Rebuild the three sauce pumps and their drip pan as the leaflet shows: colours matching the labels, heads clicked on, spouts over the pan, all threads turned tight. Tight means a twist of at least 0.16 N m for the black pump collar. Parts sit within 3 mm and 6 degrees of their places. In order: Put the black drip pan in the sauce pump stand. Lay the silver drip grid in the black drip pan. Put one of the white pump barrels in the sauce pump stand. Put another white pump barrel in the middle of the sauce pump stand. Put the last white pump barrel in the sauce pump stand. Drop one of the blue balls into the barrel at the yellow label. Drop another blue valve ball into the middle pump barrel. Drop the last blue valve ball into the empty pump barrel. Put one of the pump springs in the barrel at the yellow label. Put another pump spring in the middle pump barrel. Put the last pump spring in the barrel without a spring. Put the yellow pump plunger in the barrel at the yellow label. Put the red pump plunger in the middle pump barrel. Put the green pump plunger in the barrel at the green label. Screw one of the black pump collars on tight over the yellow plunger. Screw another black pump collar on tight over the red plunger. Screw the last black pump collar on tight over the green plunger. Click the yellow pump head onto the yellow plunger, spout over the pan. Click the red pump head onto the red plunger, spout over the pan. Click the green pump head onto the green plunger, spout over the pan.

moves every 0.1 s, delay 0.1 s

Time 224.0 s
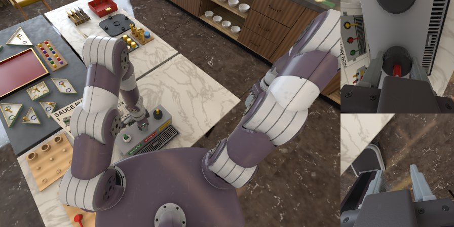C562 R601663348500600500599500515048e575551313 L465697336499600501531501405050e464571325

L499500499500556500500
L499500499500556500500
L499500499500557500500
L499500499500556500500
L499500499500550500500
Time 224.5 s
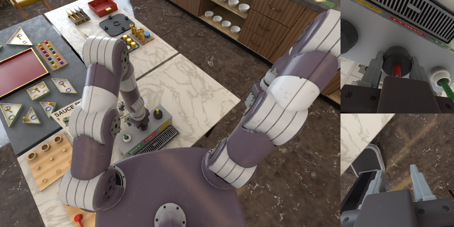C562 R602663348500600500599500515048e576551313 L465697336500600501429501430050e464571325

L499500499500545500500
L499500500500536500500
L499500500500518500500
hold
hold
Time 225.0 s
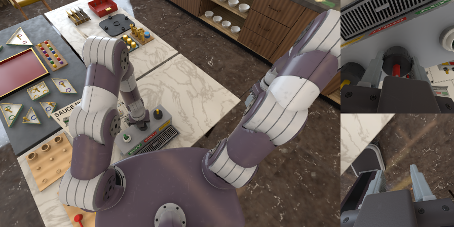C562 R602663348500600500599500515048e575551313 L465697336500600501401500485050e464571325

L499499500500483500510
L499499500500466500509
L499500500500457500500
L500500499500454500500
L500499499501455501500
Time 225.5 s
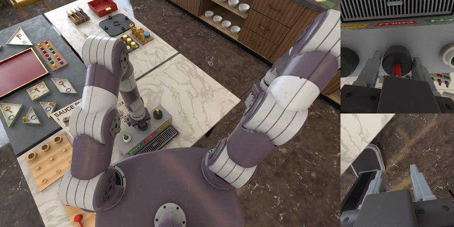C562 R602663348500600500599500515048e575551312 L465697336500600501416501446059e464571325

L499499499501458501500
L499500499500460500500
L499500499500455500500
L498499499500448501500
L498499499499445501500
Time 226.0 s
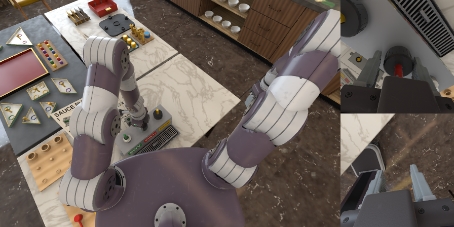C562 R602663348500600500599500515048e575551312 L465697336498600502497502400059e465571325

Re500500500 L499500498499443500500e499502500
L500500499500443500500
L499499497500438500500
L499498498500441500500
L499500498499443500500
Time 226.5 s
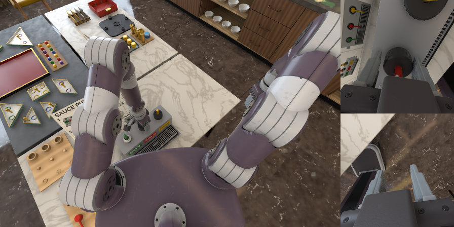C562 R602664348500600500599500515048e575552312 L465698336498600500588501453059e465572326

L499500498499443500500
L499500498500443499500
L499500498501443499500
L499500499500443500500
L499499500500443500500
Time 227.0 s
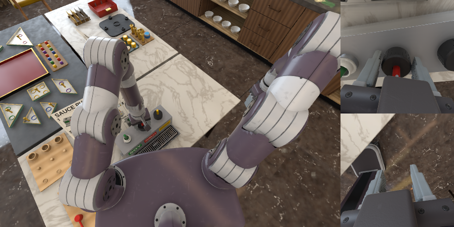C562 R602664348500600500599500515048e575552312 L465698335500600499581501558059e464572326

L499499499500443500500
L499499499501444500500
L499499500501444501500
L499499499501444500500
L499499499500443500500
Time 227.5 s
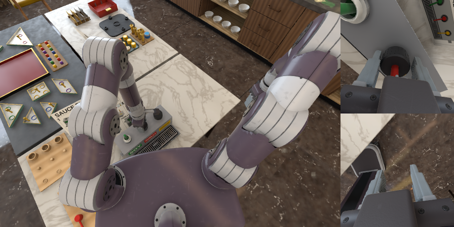C562 R602664348500600500599500515048e575552312 L465698336501600500495500600059e464572326

L499499499500443500500
L499499499501444501500
L499500499501461501500
L499500498500485500500
hold
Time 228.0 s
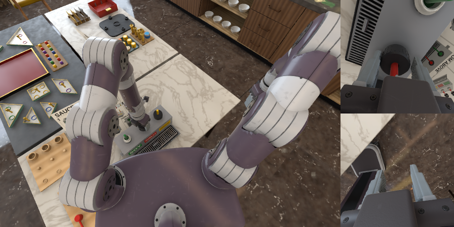C562 R602664348500600500599500515048e575552312 L465698336501600501413500549059e464572325

hold
L499500499500517500486
L499500499500534500500
L498499501501545500500
L497500502501554499500
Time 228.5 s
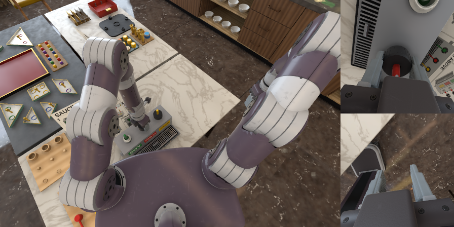C562 R601664348500600500599500515048e575552313 L465698336501600500433501574050e463572326

L498500502501558499500
L498499502501558500500
L498499502501558500500
L498499502500558499500
L498499502500558499500
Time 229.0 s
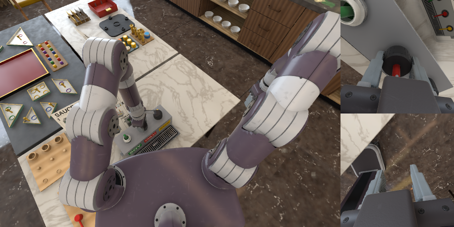C562 R601664348500600500599500515048e575552313 L465698335502600498535501594050e463572326

L498499502501558500500
L498499502502558500500
L498499502501558499500
L498499502501558499500
L499499502501558498500
